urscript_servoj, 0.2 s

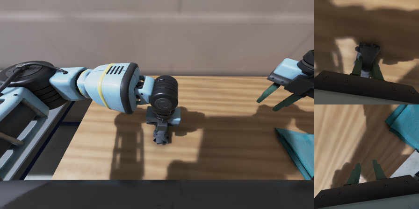R joints 123 72 -72 119 101 -107 -84, 418 -361 994, 0 1 -100, -74 -67 -1, 35. L joints 119 11 -93 108 87 -87 92, 397 -21 852, 1 -1 -100, -9 -100 1, 23. Torso joints 360. Base. Head 0 52. Camera 206 0 1254, 62 0 -78, 0 -100 0
servoj([2.1390, 1.2579, -1.2520, 2.0701, 1.7580, -1.8671, -1.4647]) # right
rq_move(173) # right
servoj([2.0685, 0.1978, -1.6313, 1.8929, 1.5101, -1.5119, 1.6031]) # left
rq_move(202) # left
set_torso([0.360])
set_base([0.000, 0.000, 0.0000])
set_head([-0.0014, 0.9011])

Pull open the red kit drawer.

servoj([2.1407, 1.2574, -1.2511, 2.0697, 1.7591, -1.8686, -1.4643]) # right
servoj([2.1226, 0.2164, -1.6000, 1.9109, 1.5717, -1.5322, 1.5984]) # left
rq_move(224) # left
